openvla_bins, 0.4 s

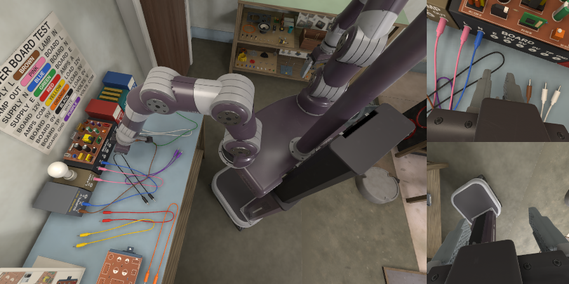R 457 -321 896, -3 44 90, 97 -20 13, 94. L -400 30 838, -53 36 77, 4 -89 45, 23. Base. Camera 872, 4 -44 -90

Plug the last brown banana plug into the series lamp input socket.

128 128 128 128 128 128 255 150 85 168 129 125 120 62 128 128 128
